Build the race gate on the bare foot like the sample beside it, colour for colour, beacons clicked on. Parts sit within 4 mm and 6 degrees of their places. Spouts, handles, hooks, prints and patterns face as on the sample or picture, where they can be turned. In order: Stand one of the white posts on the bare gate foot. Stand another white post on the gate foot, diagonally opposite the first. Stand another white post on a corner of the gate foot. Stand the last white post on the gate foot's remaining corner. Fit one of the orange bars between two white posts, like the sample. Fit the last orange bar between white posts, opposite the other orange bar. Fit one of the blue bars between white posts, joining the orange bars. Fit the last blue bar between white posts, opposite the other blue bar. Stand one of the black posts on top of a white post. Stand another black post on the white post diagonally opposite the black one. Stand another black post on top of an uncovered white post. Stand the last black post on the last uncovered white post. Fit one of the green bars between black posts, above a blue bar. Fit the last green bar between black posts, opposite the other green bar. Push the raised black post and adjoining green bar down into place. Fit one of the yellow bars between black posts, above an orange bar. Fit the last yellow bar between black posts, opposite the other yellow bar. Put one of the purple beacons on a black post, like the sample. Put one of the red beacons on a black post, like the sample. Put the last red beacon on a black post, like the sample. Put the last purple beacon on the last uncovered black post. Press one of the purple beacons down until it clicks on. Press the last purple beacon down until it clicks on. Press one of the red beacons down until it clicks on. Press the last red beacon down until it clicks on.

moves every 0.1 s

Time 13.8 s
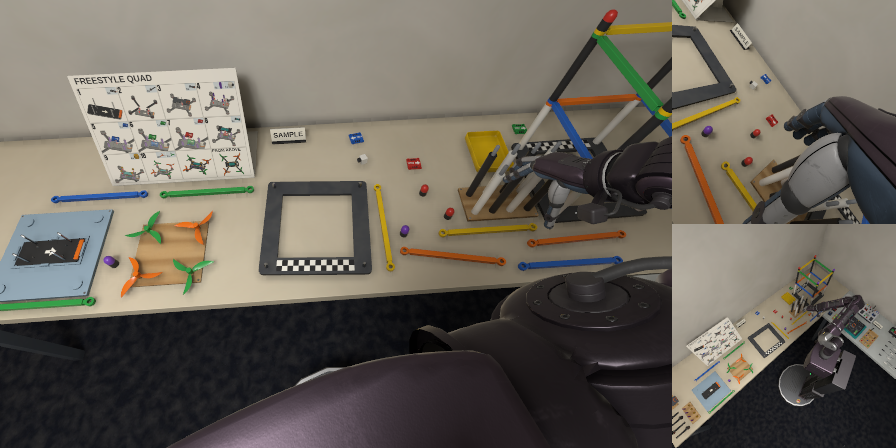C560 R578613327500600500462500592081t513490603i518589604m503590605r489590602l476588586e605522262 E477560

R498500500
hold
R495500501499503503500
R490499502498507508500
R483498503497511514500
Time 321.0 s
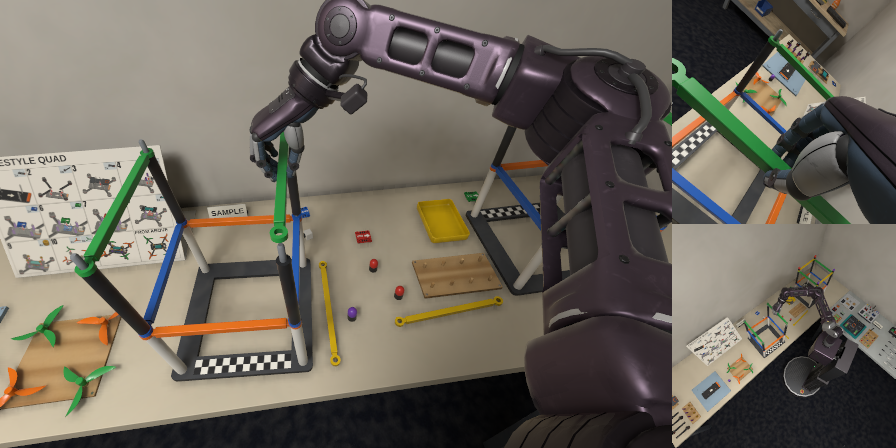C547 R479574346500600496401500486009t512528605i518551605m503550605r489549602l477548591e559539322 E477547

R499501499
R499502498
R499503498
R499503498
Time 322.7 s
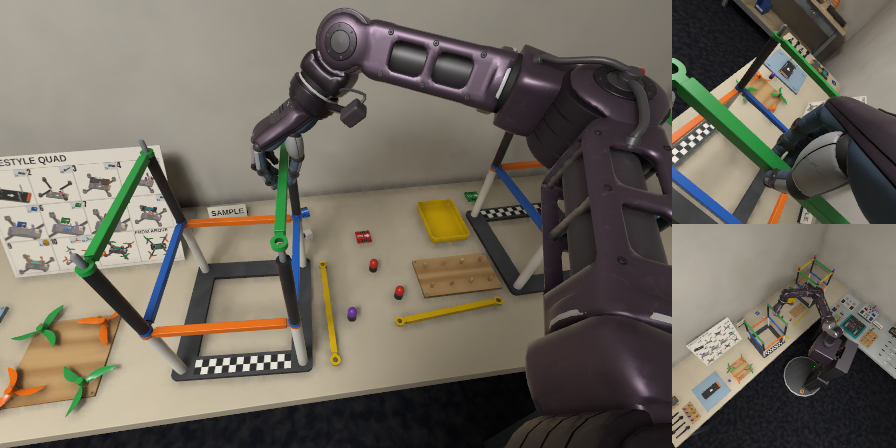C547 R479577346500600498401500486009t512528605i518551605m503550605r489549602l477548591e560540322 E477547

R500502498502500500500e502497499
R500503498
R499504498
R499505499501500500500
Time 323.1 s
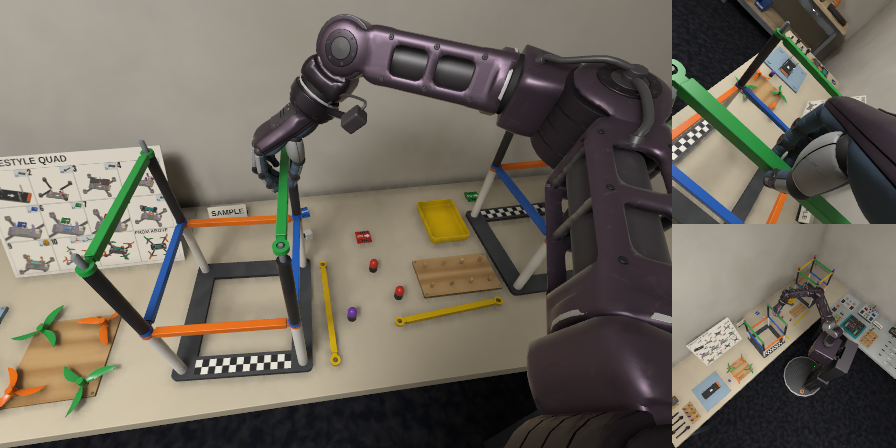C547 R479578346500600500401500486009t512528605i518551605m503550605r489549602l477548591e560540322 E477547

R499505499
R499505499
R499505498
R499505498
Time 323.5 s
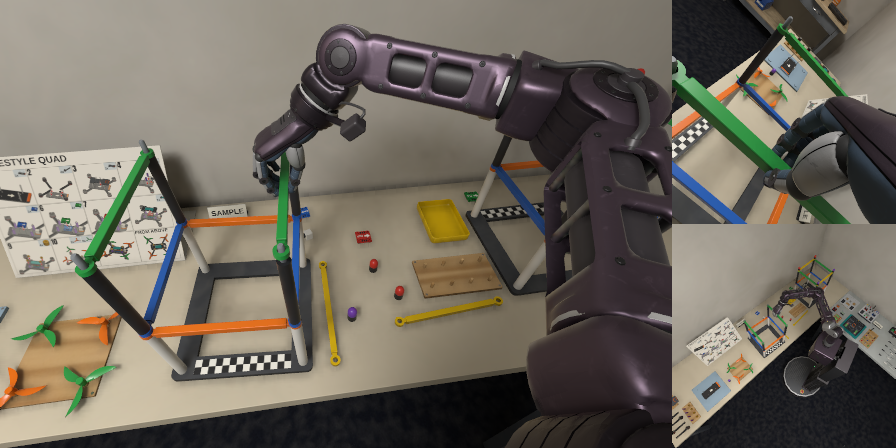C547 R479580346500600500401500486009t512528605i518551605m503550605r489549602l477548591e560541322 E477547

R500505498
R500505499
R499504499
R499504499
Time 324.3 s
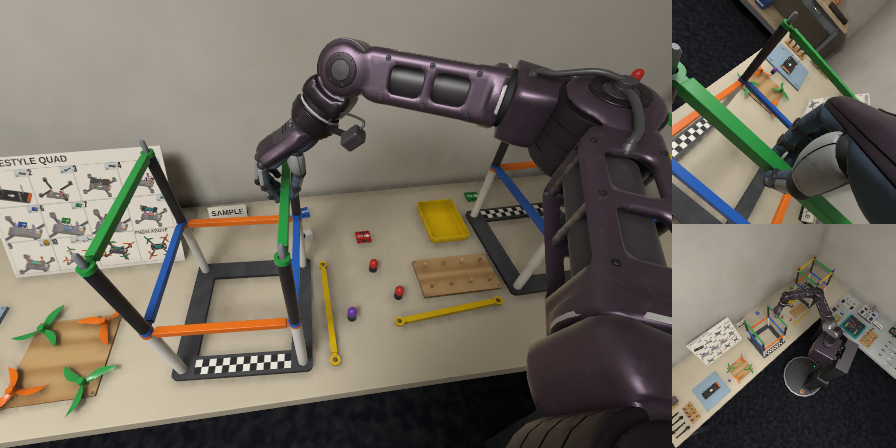C547 R479583346500600500401500486009t512528605i518551605m503550605r489549602l477548591e561543322 E477547

hold
hold
hold
hold
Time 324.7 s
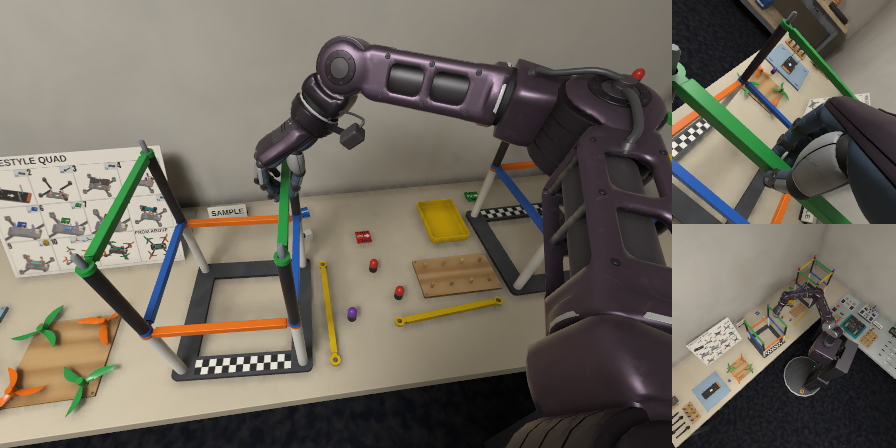C547 R479583346500600500401500486009t512528605i518551605m503550605r489549602l477548591e560543322 E477547

R500490498
R500481498
R499473498
R499471498
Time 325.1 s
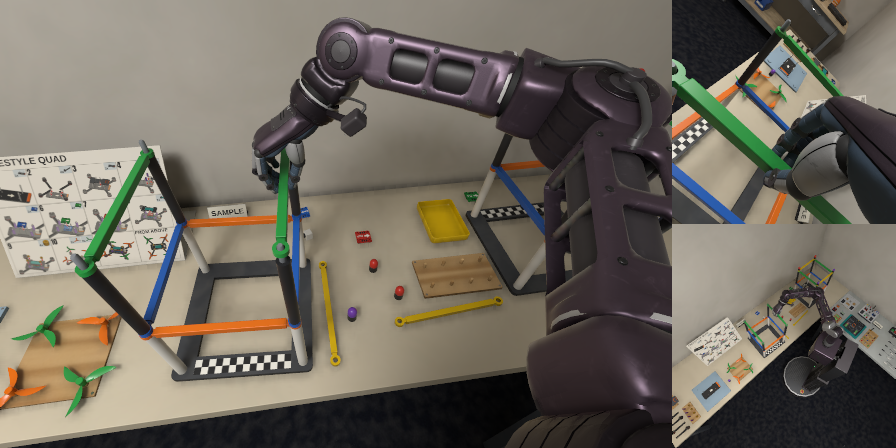C547 R479577346500600500401500486009t512528605i518551605m503550605r489549602l477548591e560540322 E477547

R499472499
R500476499
R499485499
R499493498
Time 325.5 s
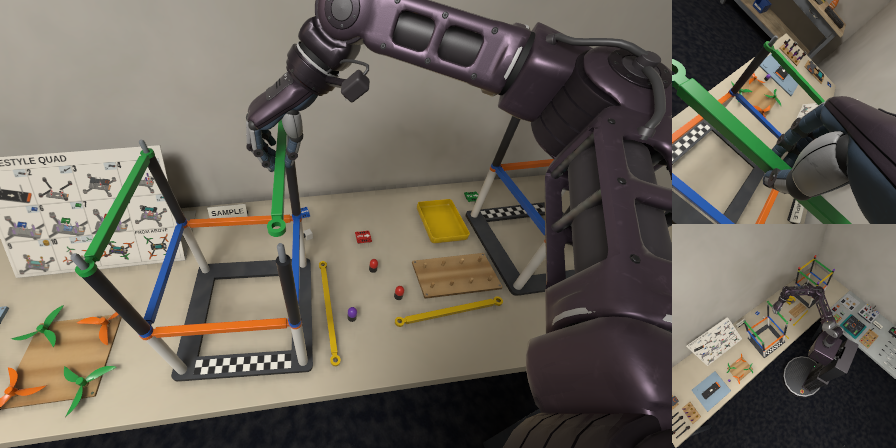C547 R479568346500600500401500486009t512528605i518551605m503550605r489549602l477548591e559537321 E477547

hold
hold
hold
R499507499
R499515499499499500500e500504501
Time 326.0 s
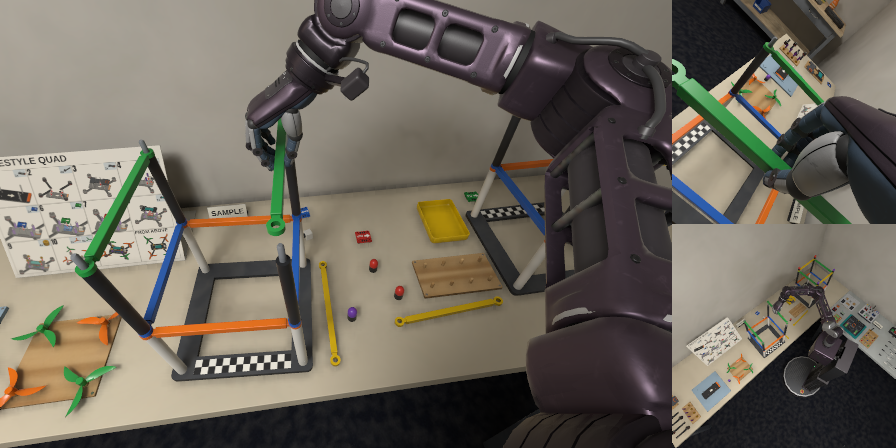C547 R479569346500600500401500486009t512528605i518551605m503550605r489549602l477548591e559537321 E477547

R499519500
R498516500499499500500
R499510499
hold
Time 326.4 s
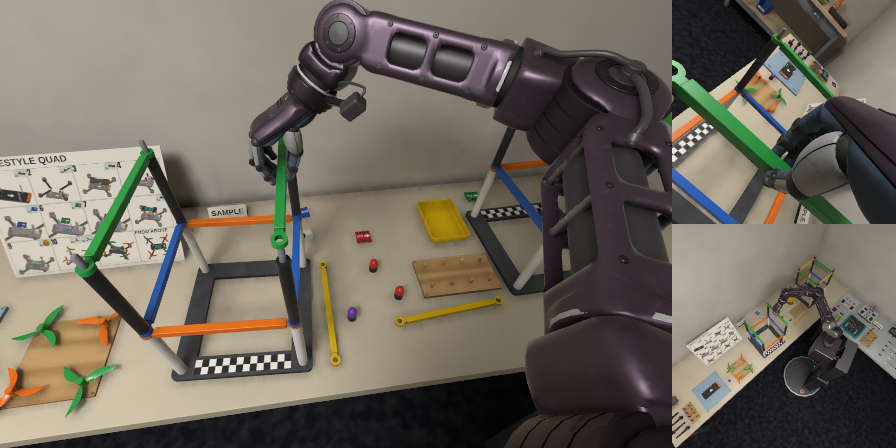C547 R479575346500600499401500484009t512528605i518551605m503550605r489549602l477548591e559539322 E477547

hold
hold
R499498500499500500500
R499497502497501499500
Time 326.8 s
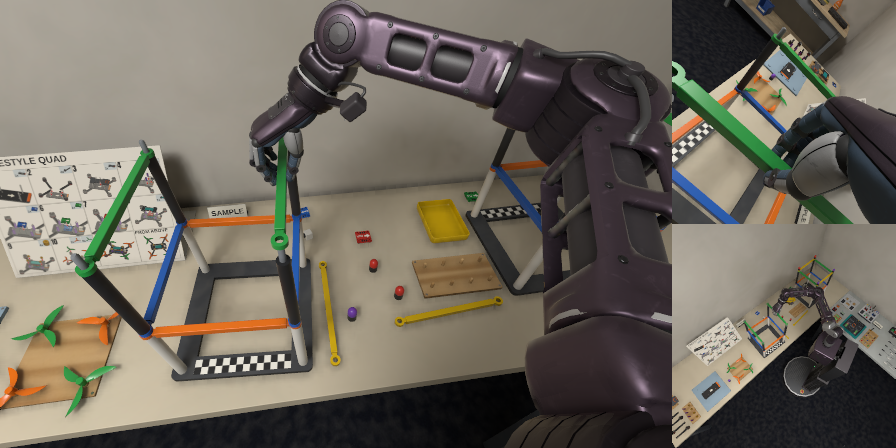C547 R479575346500600498401500484009t512528605i518551605m503550605r489549602l477548591e559539322 E477547

R498496504496500499500
R498495503496500499500
R499495501496500500500
hold
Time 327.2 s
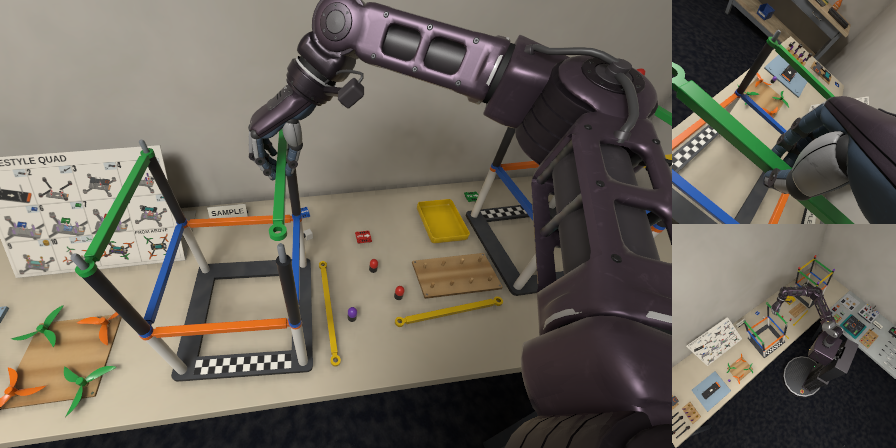C547 R479574347501600492401499485009t512528605i518551605m503550605r489549602l477548591e557539323 E477547

R500499498
R499501498
R499502499
R499503499
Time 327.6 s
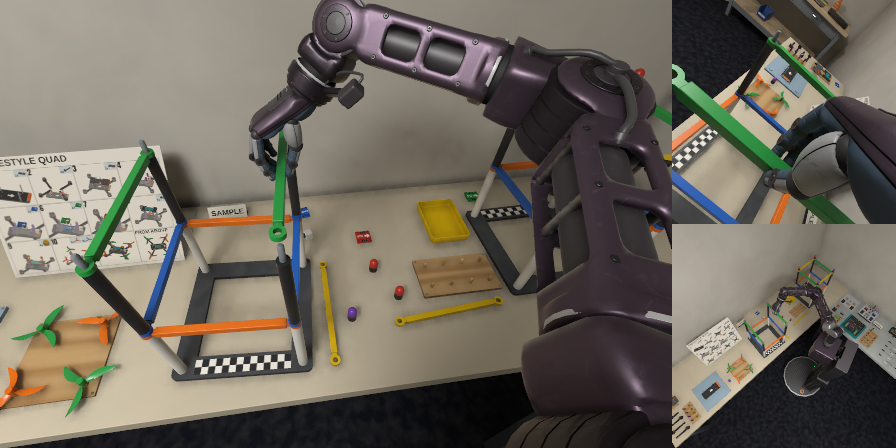C547 R479574347501600492401499485009t512528605i518551605m503550605r489549602l477548591e556540323 E477547

R499503499
R500503498
R500503498
R500503497
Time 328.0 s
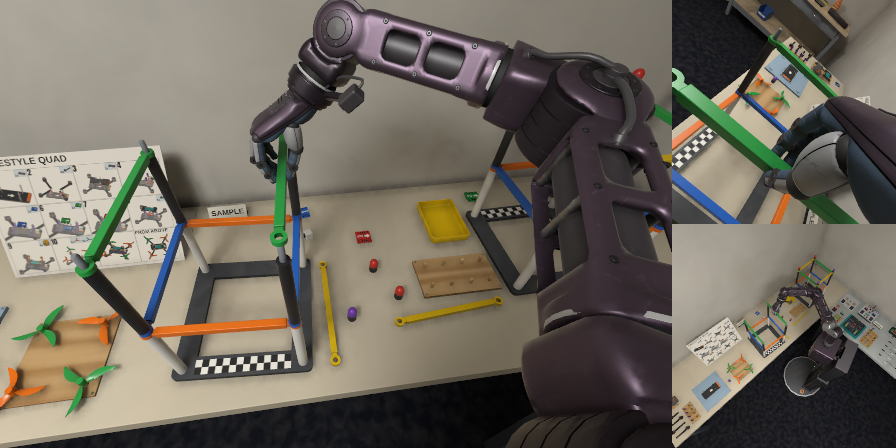C547 R479575347500600492401499485009t512528605i518551605m503550605r489549602l477548591e557540323 E477547

R499502496
R499500499
hold
hold
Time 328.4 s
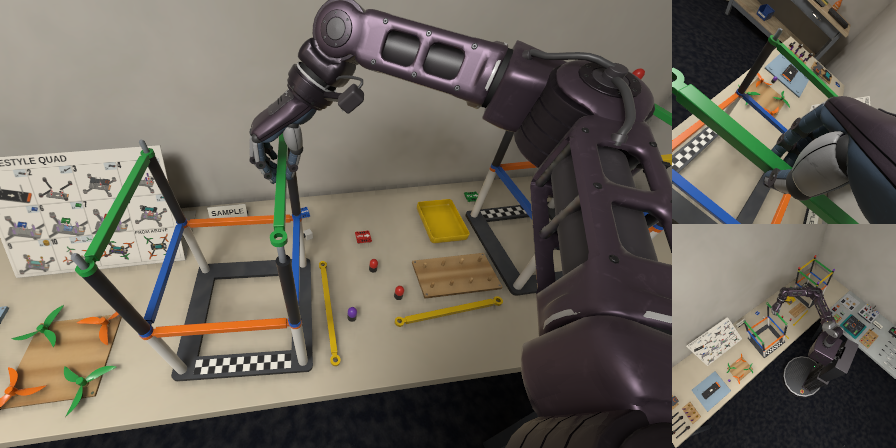C547 R479575347501600492401499485009t512528605i518551605m503550605r489549602l477548591e557540323 E477547

hold
hold
hold
R499494499
R499487499
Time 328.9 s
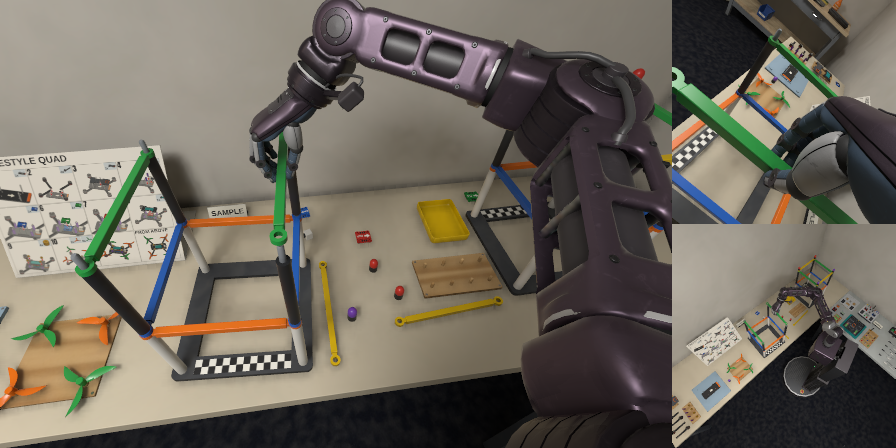C547 R479574347501600492401499485009t512528605i518551605m503550605r489549602l477548591e557540323 E477547

R499482499
R499482498
R499488498
hold
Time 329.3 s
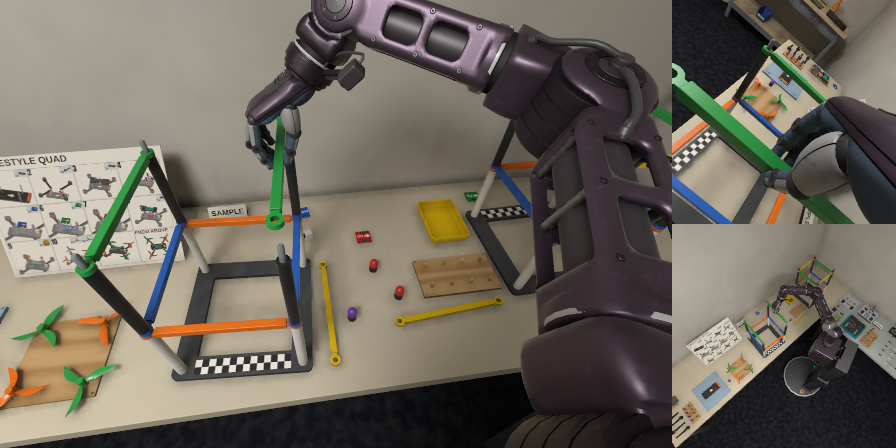C547 R478569347501600492401499485009t512528605i518551605m503550605r489549602l477548591e556538323 E477547

R500498499
R500499499
hold
R500503497
R500509495501500500500
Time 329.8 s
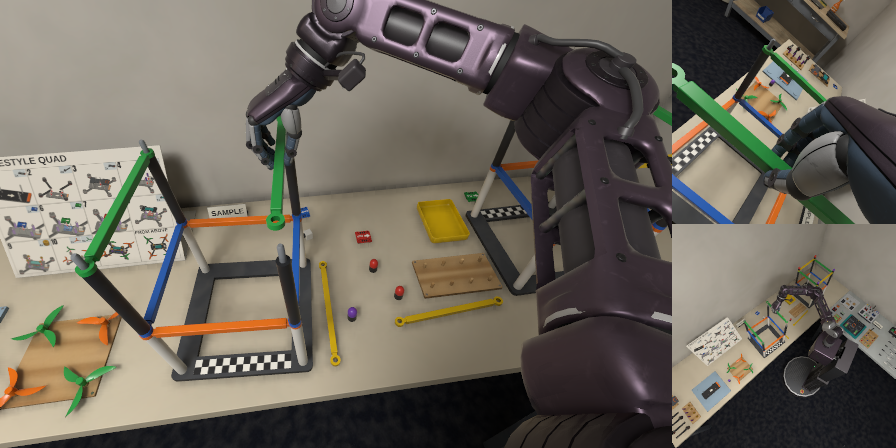C547 R479569347501600492401499485009t512528605i518551605m503550605r489549602l477548591e556538323 E477547

R500514494502500500500
R500516494502500500500
R500512496
R500506497501500500500
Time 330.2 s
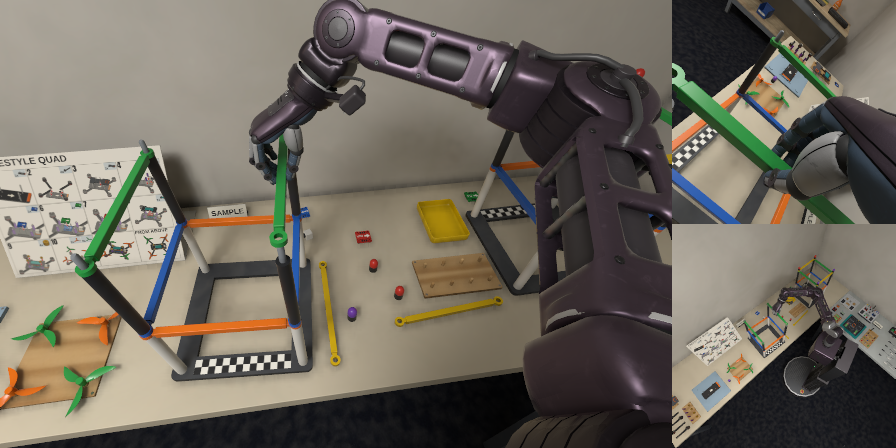C547 R479575346501600494401500485009t512528605i518551605m503550605r489549602l477548591e558540322 E477547

hold
hold
hold
R499499499
R498498501499500500500
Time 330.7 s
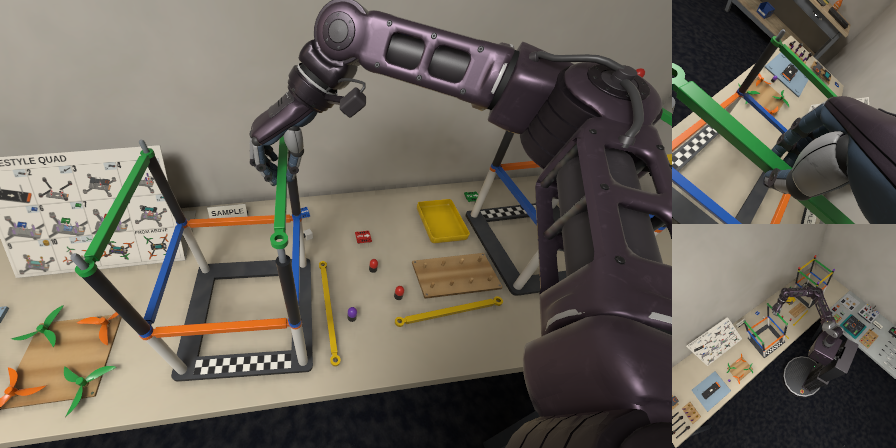C547 R479575346501600494401500485009t512528605i518551605m503550605r489549602l477548591e558541322 E477547

R498497503498499500500
R498496503497499500500
R499496502497500500500
R499497500
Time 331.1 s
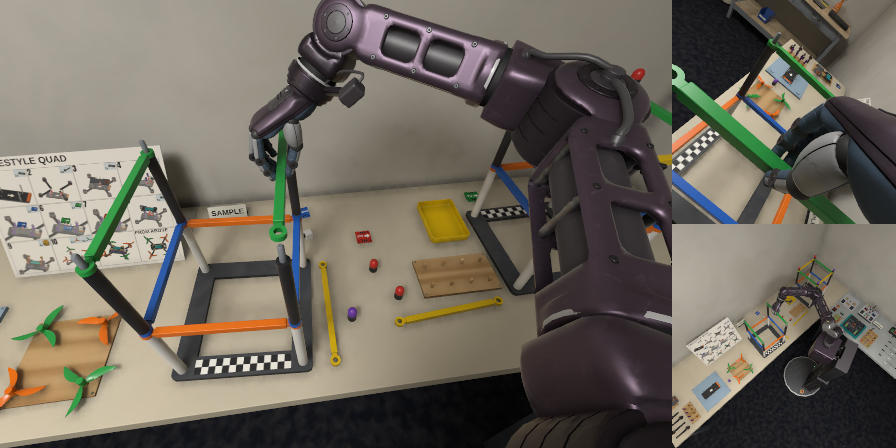C547 R479574347501600490401499484009t512528605i518551605m503550605r489549602l477548591e556541323 E477547

hold
R499501498
R499502499
R499503499
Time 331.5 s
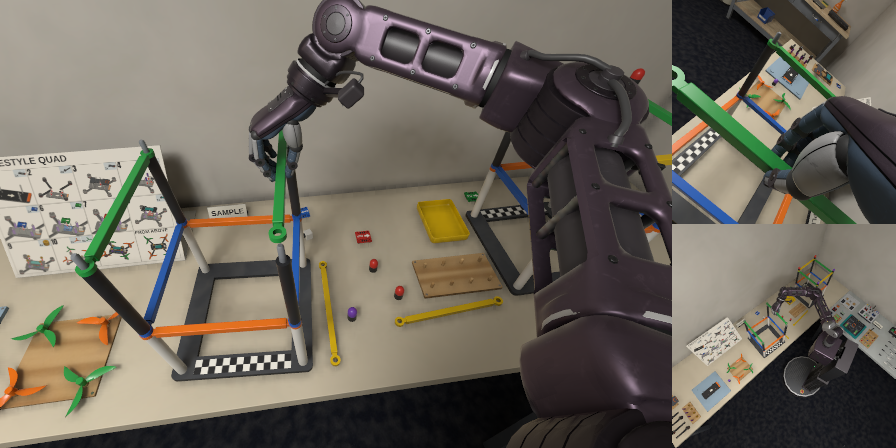C547 R478574347500600490401499484009t512528605i518551605m503550605r489549602l477548591e556541323 E477547

R499502499
R500503498
R500503498
R500503498
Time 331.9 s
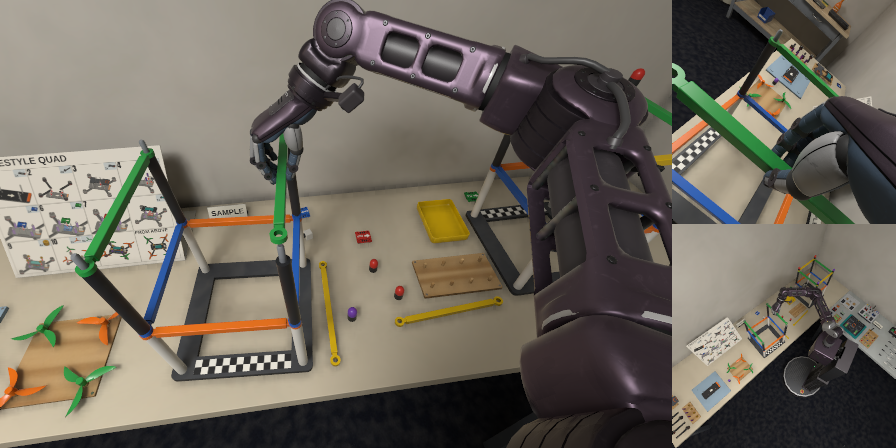C547 R479576347500600490401499484009t512528605i518551605m503550605r489549602l477548591e556542323 E477547

R499501496
R499500495
R500500494e502495499
R500500495e504496498
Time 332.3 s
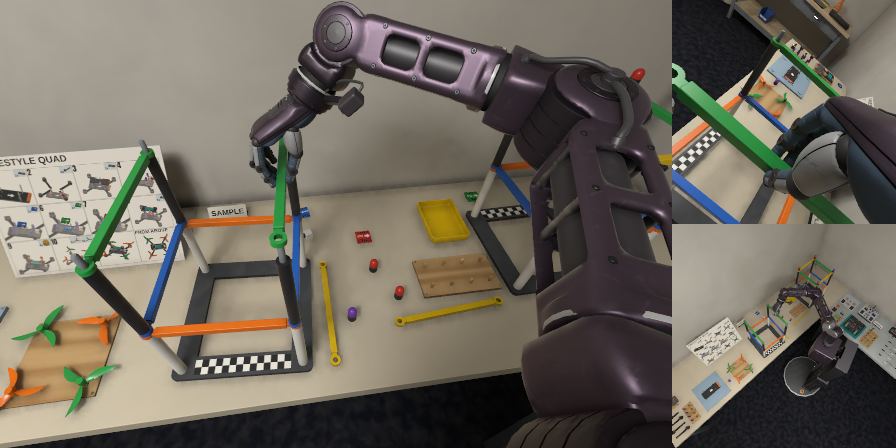C547 R479576346501600490401499484009t512528605i518551605m503550605r489549602l477548591e557541323 E477547

hold
R499500497501500500500
R499501498
R500501498502500500500
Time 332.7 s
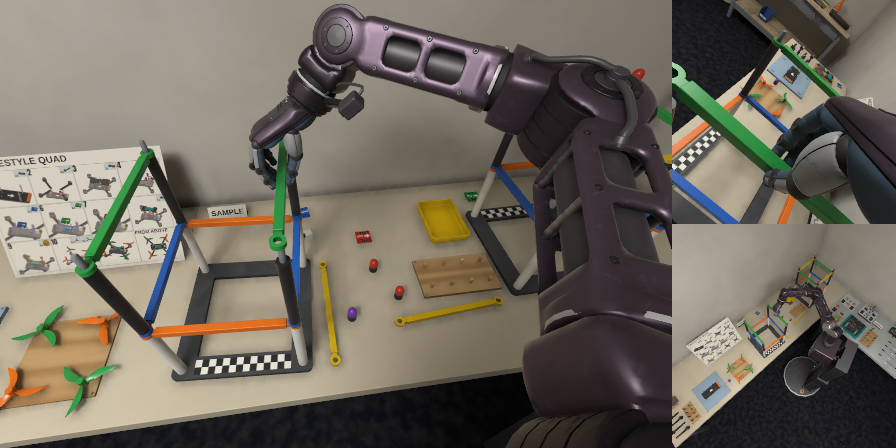C547 R478577345500600491401499484009t512528605i518551605m503550605r489549602l477548591e557541323 E477547

R500501498
R500501498502500500500
R499502498502500500500
R499503498
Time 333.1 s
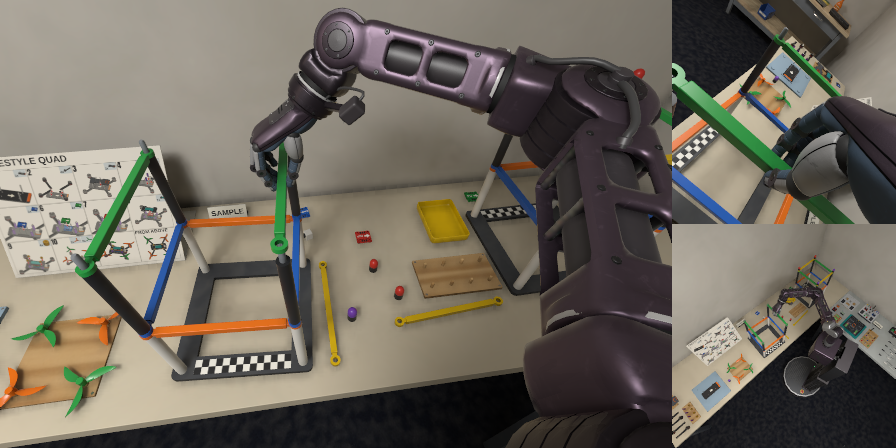C547 R479578345500600494401499484009t512528605i518551605m503550605r489549602l477548591e558541322 E477547

R499504498501500500500
R499505499
R499505499
R499505499
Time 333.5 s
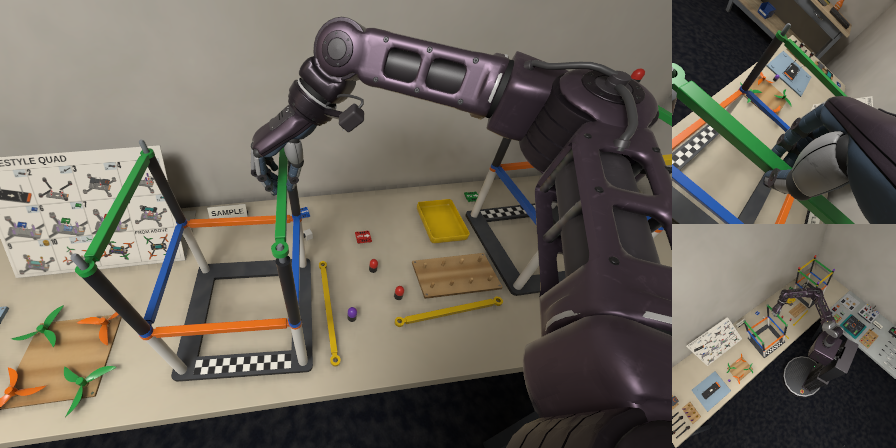C547 R479580345500600494401499484009t512528605i518551605m503550605r489549602l477548591e558542322 E477547

R499505498
R500505498
R500505498
R500505499
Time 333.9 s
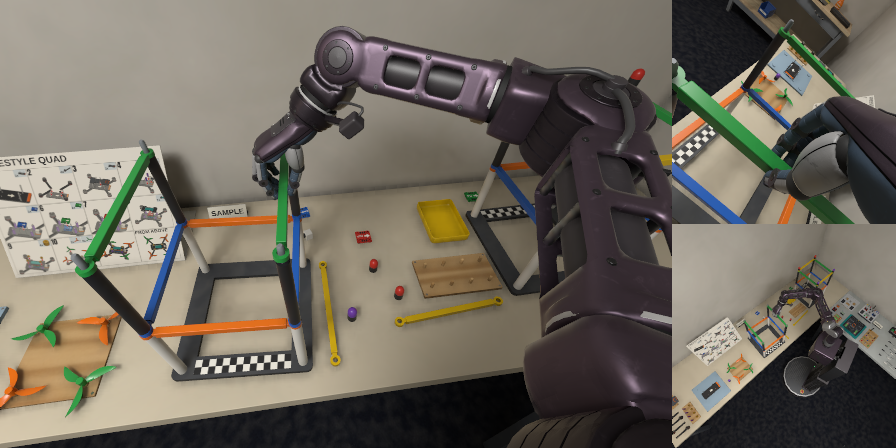C547 R479582345500600494401499484009t512528605i518551605m503550605r489549602l477548591e559543322 E477547

R499505499
R499505499
R499504498
R499503498
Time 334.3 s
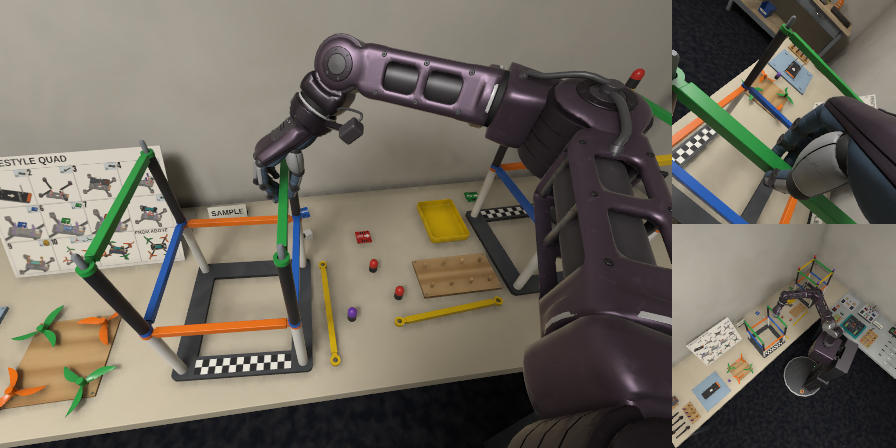C547 R479584346500600495401499484009t512528605i518551605m503550605r489549602l477548591e559544323 E477547

R499499499
R499499499
hold
hold
